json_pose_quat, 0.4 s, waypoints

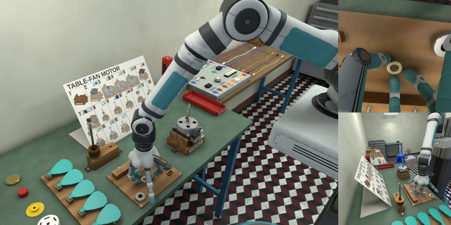R 488 377 23, 0 0 -100, 75 66 0, 32, tips 0 -24 146, 111 -36 131, 14 19 146, -14 20 146, -113 -37 129. Base. Camera 4 819 761, 54 -62 -57, -74 -68 4
{"arm": {"position": [0.488, 0.377, 0.023], "rotation": [0.002, -0.410, -0.912, 0.000], "gripper": 0.032, "thumb": [0.000, -0.024, 0.146], "index": [0.111, -0.036, 0.131], "middle": [0.014, 0.019, 0.146], "ring": [-0.014, 0.020, 0.146], "little": [-0.113, -0.037, 0.129]}, "base": [0.000, 0.000, 0.000]}

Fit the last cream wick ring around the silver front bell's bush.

{"arm": {"position": [0.487, 0.376, 0.022], "rotation": [0.002, -0.412, -0.911, 0.000], "gripper": 0.021, "thumb": [0.000, -0.017, 0.147], "index": [0.113, -0.037, 0.129], "middle": [0.010, 0.013, 0.147], "ring": [-0.011, 0.016, 0.146], "little": [-0.114, -0.037, 0.128]}}
